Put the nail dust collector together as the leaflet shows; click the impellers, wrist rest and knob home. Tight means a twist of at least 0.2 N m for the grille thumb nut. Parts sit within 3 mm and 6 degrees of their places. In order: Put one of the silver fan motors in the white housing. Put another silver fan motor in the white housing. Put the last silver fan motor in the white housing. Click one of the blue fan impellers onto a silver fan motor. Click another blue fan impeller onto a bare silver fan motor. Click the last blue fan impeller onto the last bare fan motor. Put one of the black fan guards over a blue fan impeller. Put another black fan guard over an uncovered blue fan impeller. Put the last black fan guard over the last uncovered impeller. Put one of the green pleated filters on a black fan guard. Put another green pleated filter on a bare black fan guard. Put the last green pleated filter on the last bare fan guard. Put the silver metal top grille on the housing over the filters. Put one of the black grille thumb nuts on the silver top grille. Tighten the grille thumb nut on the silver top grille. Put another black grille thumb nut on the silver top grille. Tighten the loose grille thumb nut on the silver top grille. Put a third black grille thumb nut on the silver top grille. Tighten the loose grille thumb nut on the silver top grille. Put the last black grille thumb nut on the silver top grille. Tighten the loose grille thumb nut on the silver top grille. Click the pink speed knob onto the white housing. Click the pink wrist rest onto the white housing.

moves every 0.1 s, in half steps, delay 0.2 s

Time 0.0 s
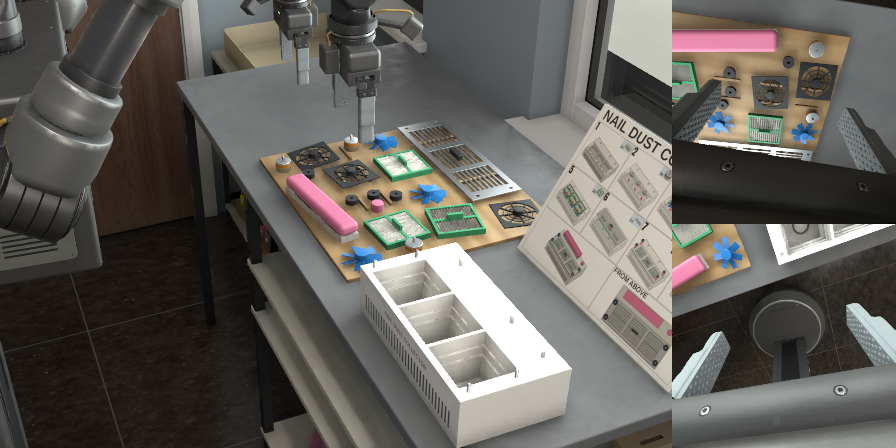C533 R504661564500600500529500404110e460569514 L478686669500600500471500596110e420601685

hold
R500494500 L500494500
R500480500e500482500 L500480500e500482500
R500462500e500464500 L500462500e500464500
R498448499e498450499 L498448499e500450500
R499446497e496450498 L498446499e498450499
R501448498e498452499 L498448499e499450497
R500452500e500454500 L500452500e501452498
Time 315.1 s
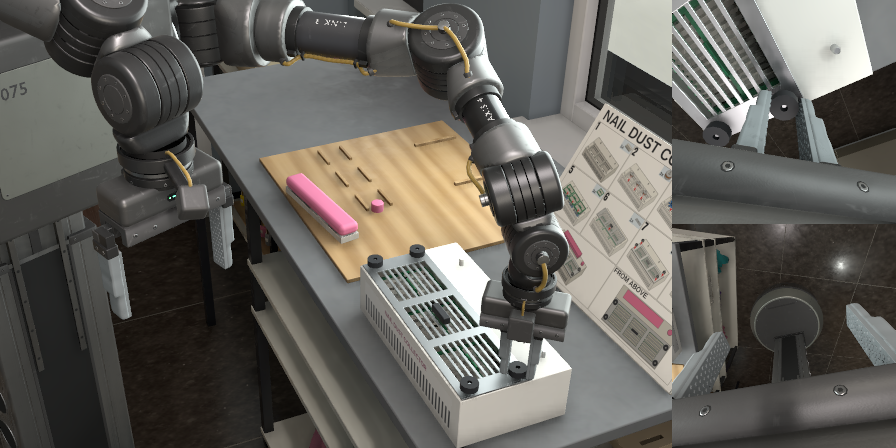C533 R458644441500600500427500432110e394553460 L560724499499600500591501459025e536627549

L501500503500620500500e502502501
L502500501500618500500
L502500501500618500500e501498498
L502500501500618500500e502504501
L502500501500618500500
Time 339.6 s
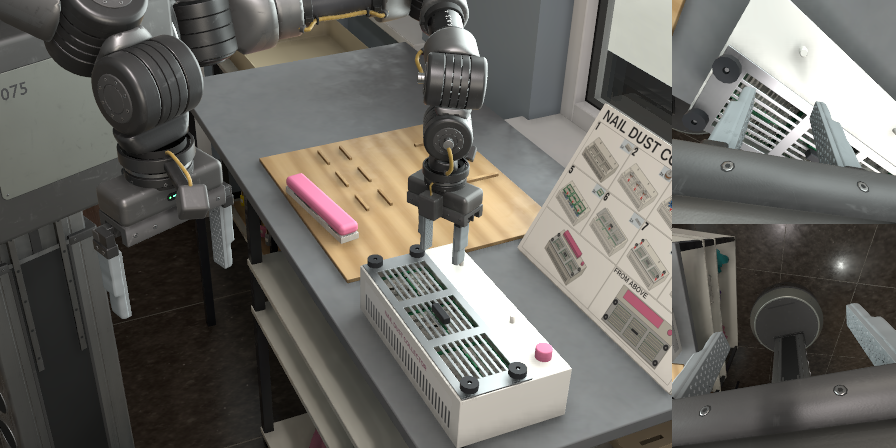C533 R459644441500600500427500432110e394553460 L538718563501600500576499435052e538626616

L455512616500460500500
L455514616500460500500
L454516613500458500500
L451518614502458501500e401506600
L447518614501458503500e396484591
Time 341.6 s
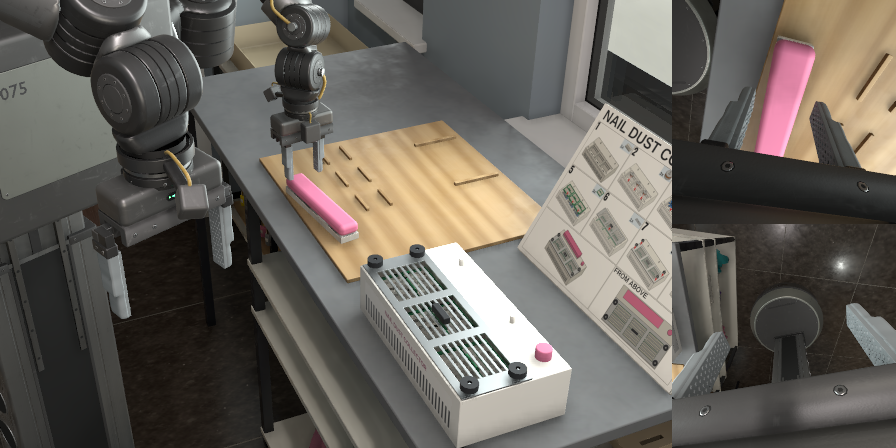C533 R458644441500600500427500432110e394553460 L481733653500600500586500550052e446620679

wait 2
L510504487e530498499
L518510471e559500498
L532516448e581510498
L538518438500498500500
L536520443
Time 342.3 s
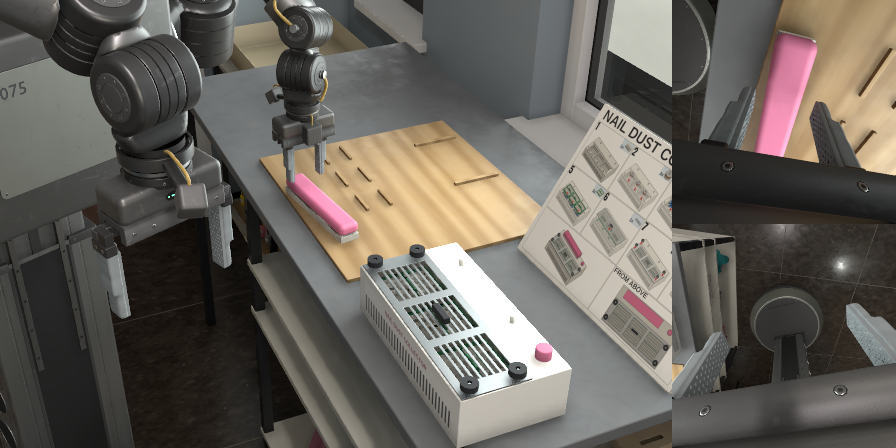C533 R458644441500600500427500432110e394553460 L483734651500600500587500550052e451619679

L525526460
L510536480
L503542493e506548502
L500534500e490542503
L500520500
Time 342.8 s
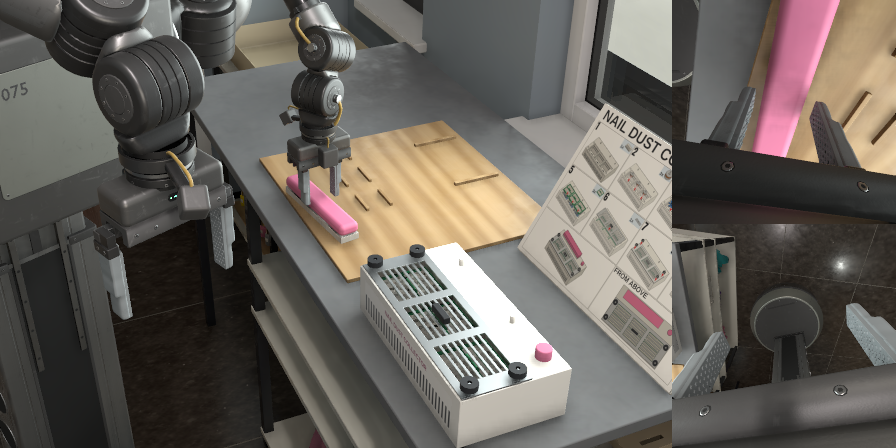C533 R459644441500600500427500432110e394553460 L489739640500600500586500551052e467626678

L500508500
hold
hold
hold
hold
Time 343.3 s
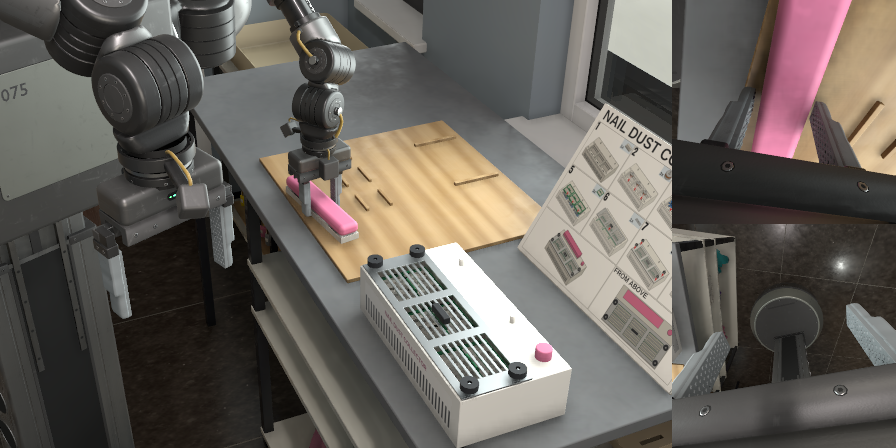C533 R459644441500600500427500432110e394553460 L489745640500600500586500551052e466632678

L500500500500500500460
L498500499500500500460
L498500499500500500460
L500498500500500500460
L500498500500500500490
L500500500500500500490
L500500500500500500490
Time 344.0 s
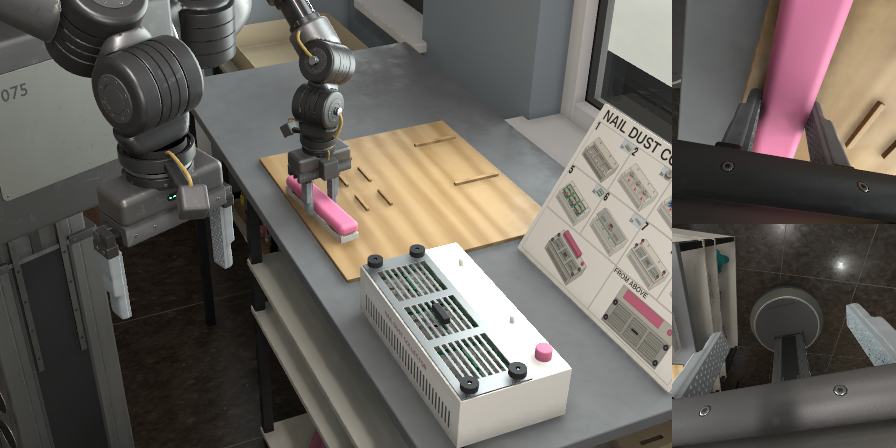C533 R459644441500600500427500432110e394553460 L489745640500600500586500551040e466632678

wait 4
L502480496
L508458490
L527438472500502500500
L547434452e568464482
L564436433500504500500e591476472
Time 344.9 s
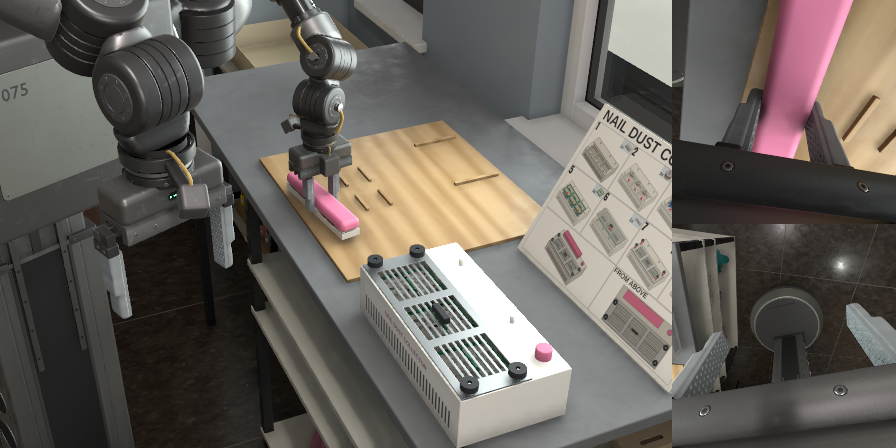C533 R459644442500600500427500432110e394553460 L490742639500600500586500551040e466629678

L571442425500504500500e598486466
L570448423500504500500e598492462
L571446421500504500500e595500457
L569450420500504500500e590512454
L568454418500504500500e592512444
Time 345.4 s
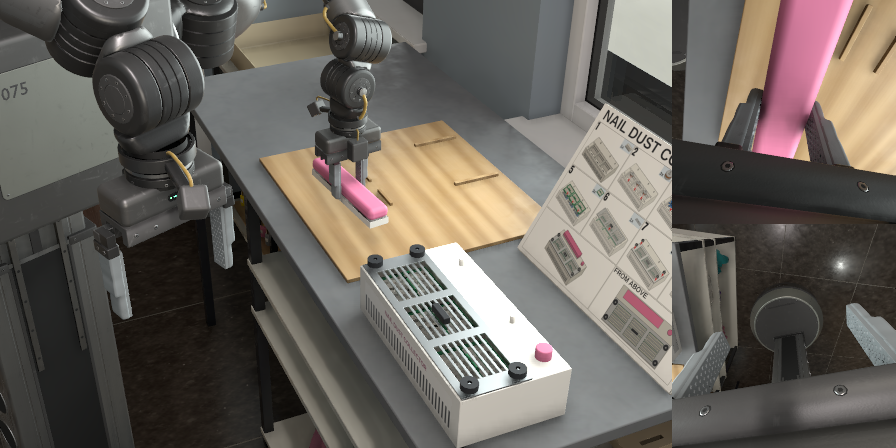C533 R459644441500600500427500432110e394553460 L505727624500600500588500548040e486623671

L570462414500504500500e595508437
L570472412500504500500e594510428
L571482406500504500500e590528427
L570490403500504500500
L568496402501506498500
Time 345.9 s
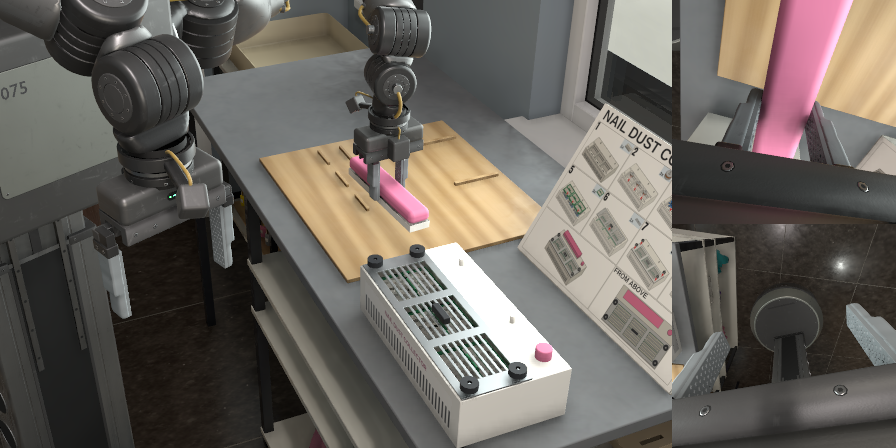C533 R459644441500600500427500432110e394553460 L519717606499600500589501546040e508625658

L566498402
Re500500500 L562504400501504498500e568528407
L562504400500504500500e564516401
L560504399e555502402
L557506398500504500500e551494396
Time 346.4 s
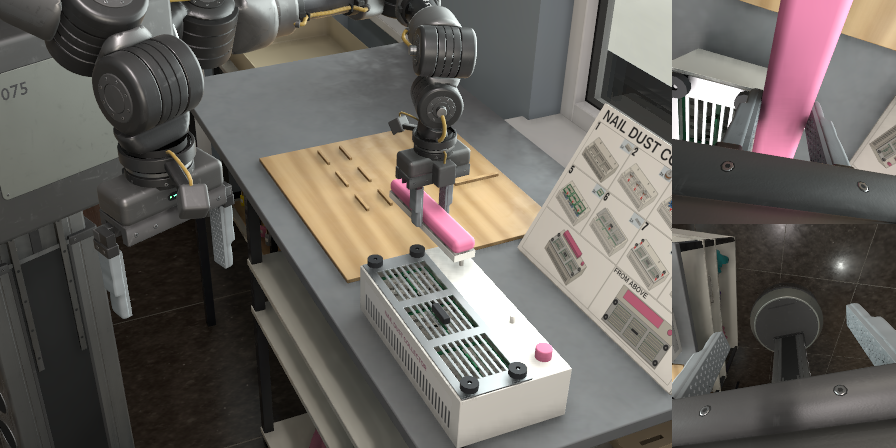C533 R459644441500600500427500432110e394553460 L538716580499600500591501542040e528634637

L554508399499506497500e544484397
Re498500499 L552508404e535474398
Re498500499 L541506420499504497500e527474414
L530504443e517478436
Re502500501 L514504471e507488466
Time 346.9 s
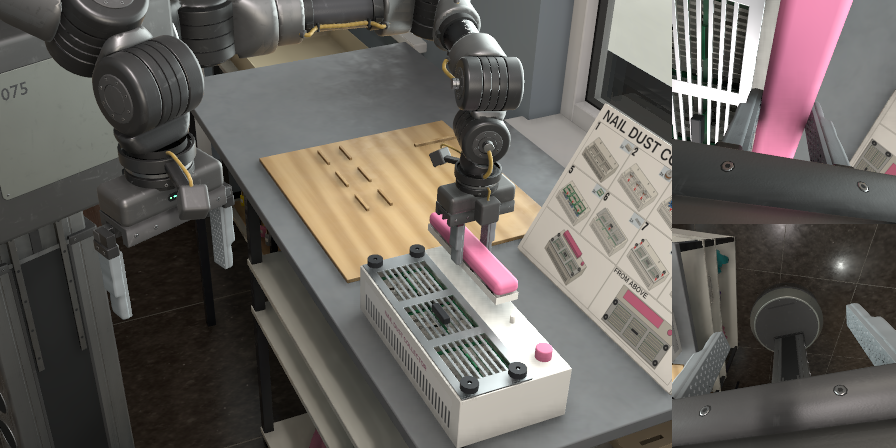C533 R459644441500600500427500432110e394553460 L551718556499600500592501539040e539632612

hold
hold
hold
hold
hold
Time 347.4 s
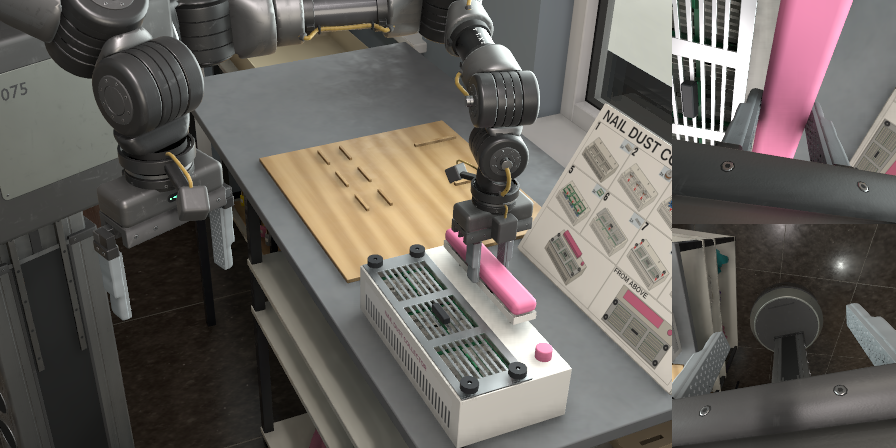C533 R459644441500600500427500432110e394553460 L556719548500600500593500538040e542629603

L500508500
L500518500
L499520502
L500514500
L500506500
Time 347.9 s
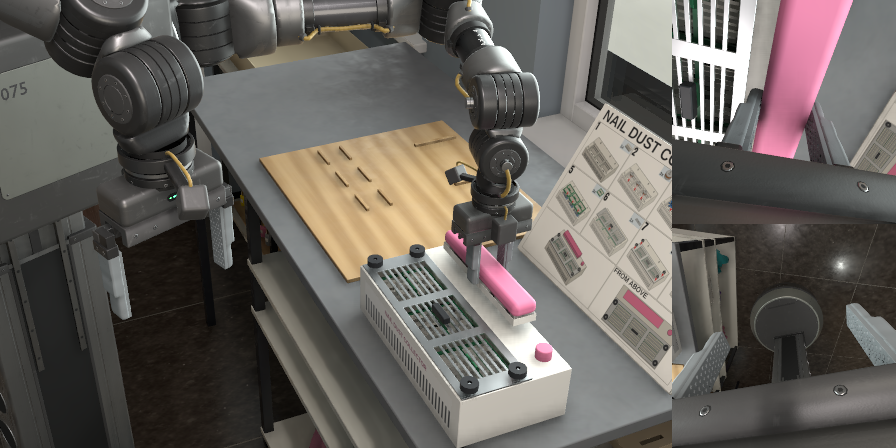C533 R459644441500600500427500432110e394553460 L556720548500600500593500538040e542630603

hold
hold
L500506500
L500514500
L498518499
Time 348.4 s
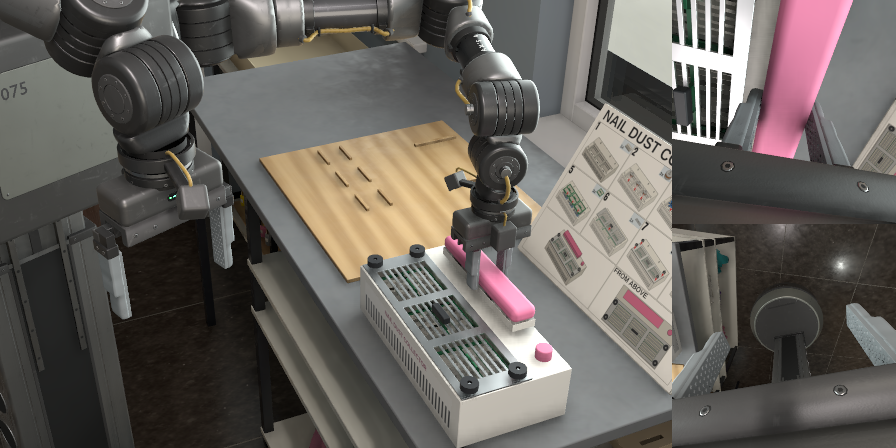C533 R459644441500600500427500432110e394553460 L556722548500600500593500538040e542631602

L498516499
L498518499
L500524500
L500526500
L500522500
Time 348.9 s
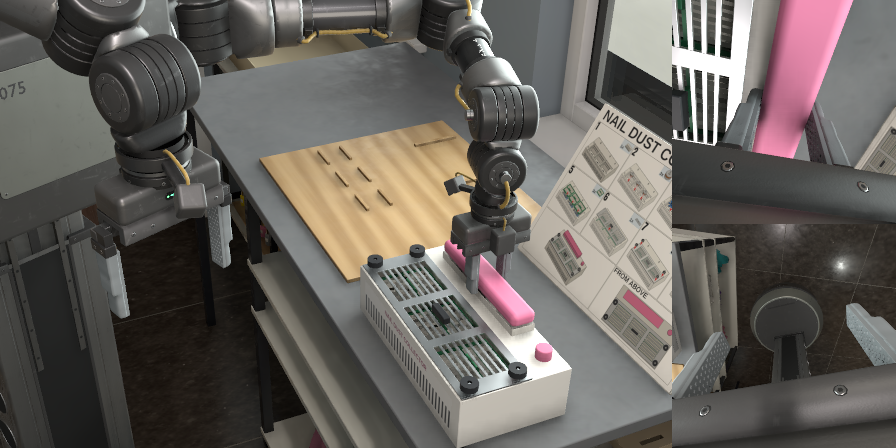C533 R458644441500600500427500432110e394553460 L555724548500600500593500538040e542632602

L500510500
L500500500
L500498500
hold
hold
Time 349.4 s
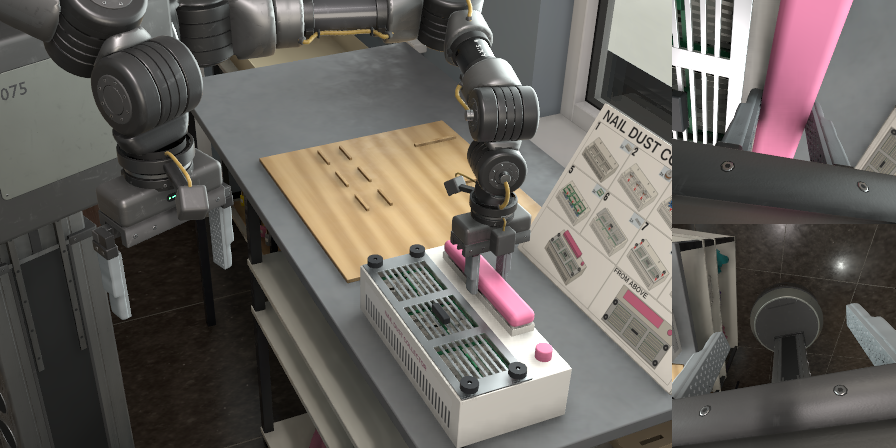C533 R459644441500600500427500432110e394553460 L555724548500600500593500538040e542632602

hold
hold
L501498498500500500512
hold
hold
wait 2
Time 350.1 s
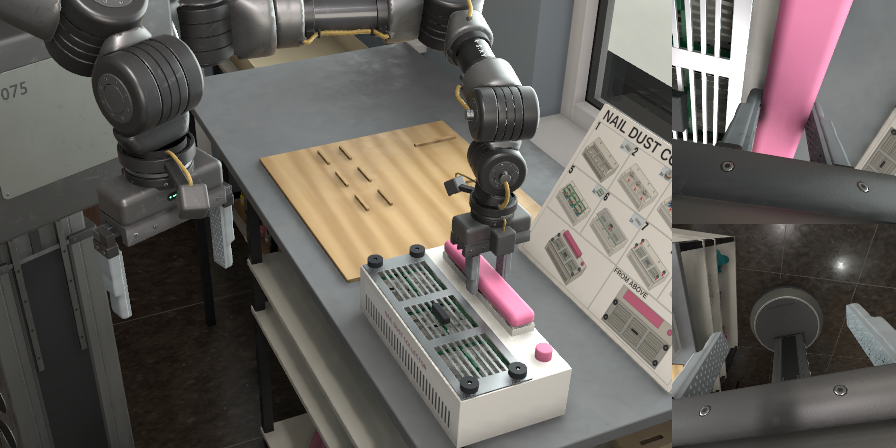C533 R459644441500600500427500432110e394553460 L556724548500600500593500538042e542632602

L497500501
hold
hold
L500500500
hold
hold
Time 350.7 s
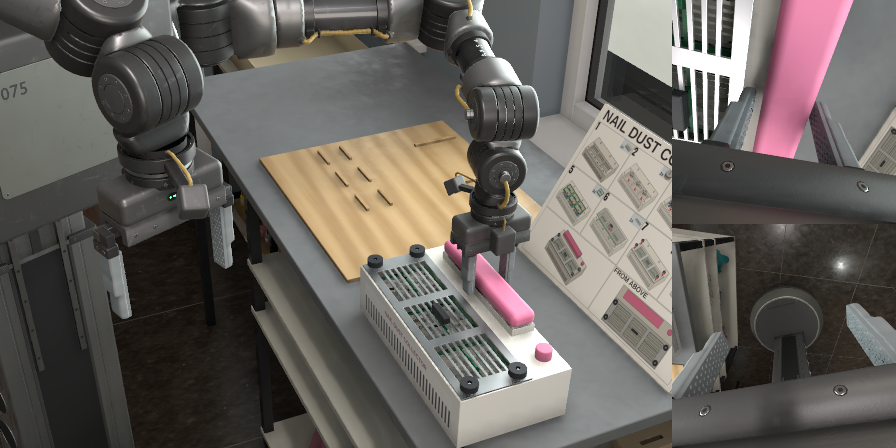C533 R459644441500600500427500432110e394553460 L555724548500600500593500538052e542632602

L498480499
L496456498e498468504
L491424496e497438501
L481404492e495418502
L465396486e492418499
L448402479e490424492
L431414472e492434484
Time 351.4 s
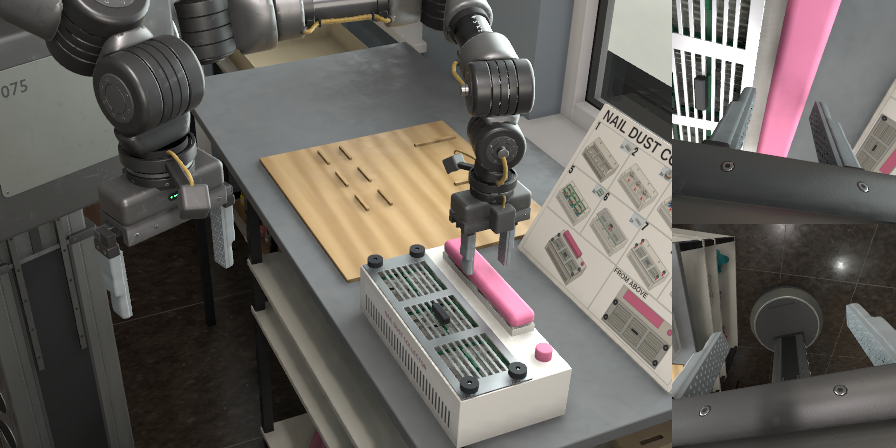C533 R459644441500600500427500432110e394553460 L554712547500600499593500538052e541622603

L422434468e492438473
L428456471e493450469
L444474477
L469490487501500503500
hold
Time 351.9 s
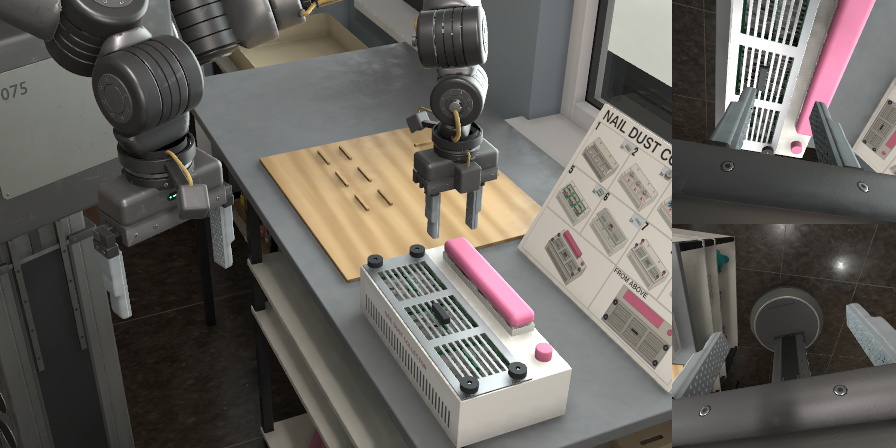C533 R459644441500600500427500432110e394553460 L539693541501600500593499538052e539606599

hold
hold
hold
hold
hold
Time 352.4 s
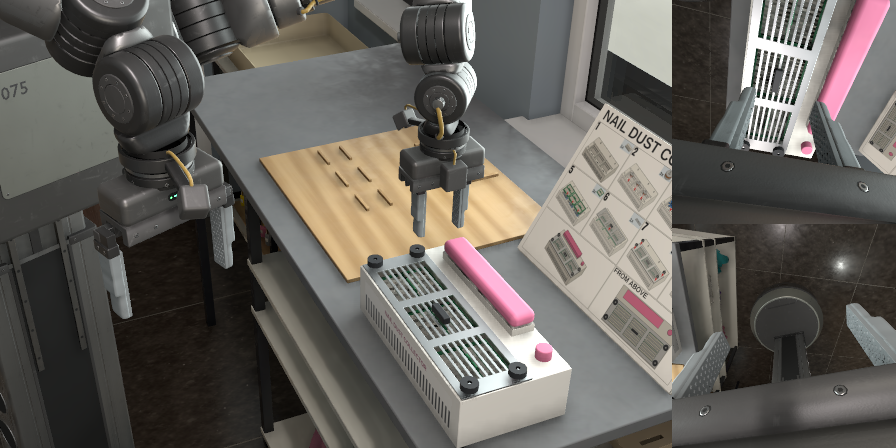C533 R459644441500600500427500432110e394553460 L535692540500600500593500538052e539605597

hold
hold
hold
hold
hold
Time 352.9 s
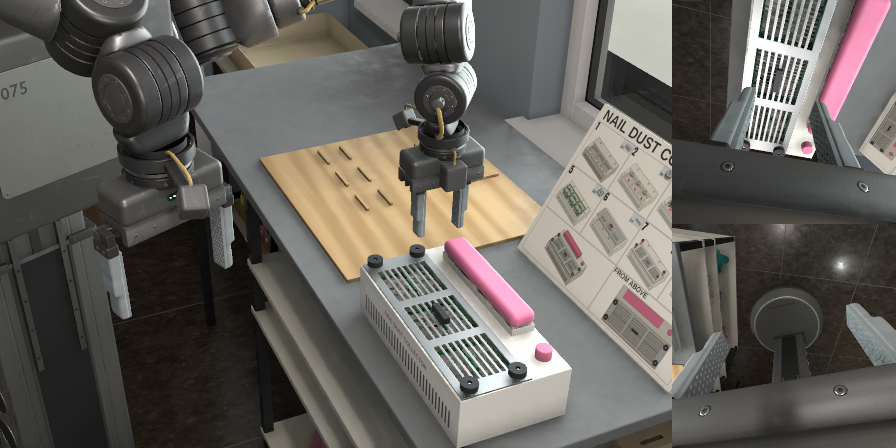C533 R459644441500600500427500432110e394553460 L535692539500600500593500538052e539605597

hold
hold
hold
hold
hold
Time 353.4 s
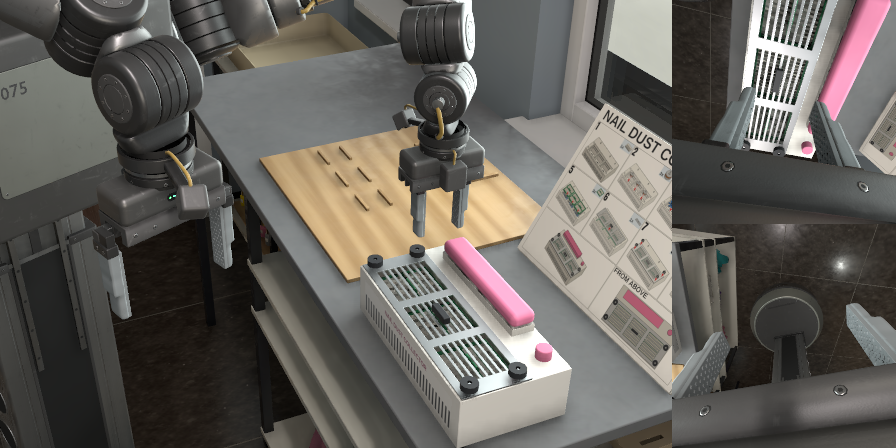C533 R458644441500600500427500432110e394553460 L535692539500600500593500538052e539605597

done
